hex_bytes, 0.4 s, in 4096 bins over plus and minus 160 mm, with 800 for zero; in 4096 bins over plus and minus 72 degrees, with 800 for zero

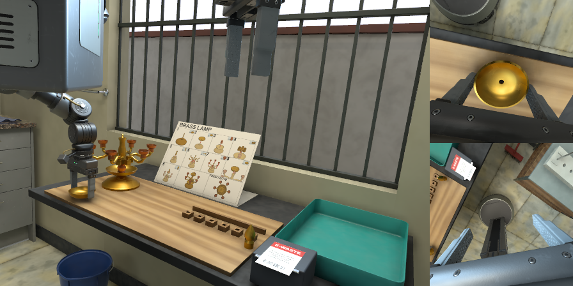R 38 -29 426, 0 100 0, 23 0 -97, 110. L -437 400 1039, 0 100 0, -83 0 56, 89. Camera 437, 1 18 98, 100 -8 0

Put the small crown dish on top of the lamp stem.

8008008008008008000008968494D4800800800475
